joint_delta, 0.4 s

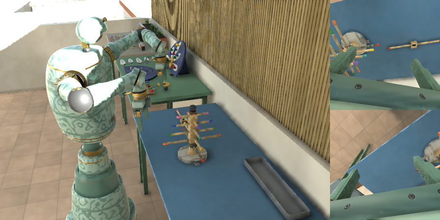R joints 116 60 -103 126 130 -105 97, 388 -253 382, 9 -2 -100, -1 100 -2, 110. L joints 121 59 -109 125 130 -100 95, 392 252 386, 9 0 -100, 0 100 0, 110. Torso joints 392. Base. Camera 712 -1490 1058, -16 88 -44, 99 17 -3

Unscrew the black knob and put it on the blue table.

R499500500498500500498500 L499498500498500500500500 B546478520
